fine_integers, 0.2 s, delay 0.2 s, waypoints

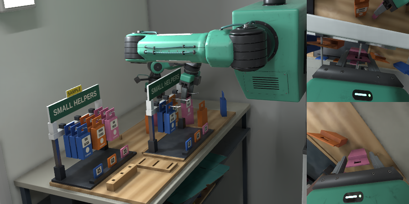R 677 -236 96, 7 12 -99, 86 -51 0, 72. L 469 -160 187, 24 0 -97, 0 -100 0, 55. Base. Camera -272 1444 724, 47 -83 -29, -88 -47 -8
67749,-23601,9633,-26633,-15152,-1940,7245,46877,-16042,18675,-31151,-23,-3806,5544,0,0,0

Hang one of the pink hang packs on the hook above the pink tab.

67733,-23634,9665,-26769,-14976,-1942,7245,48870,-16080,18373,-31193,-116,-3921,5356,-30,-3,0
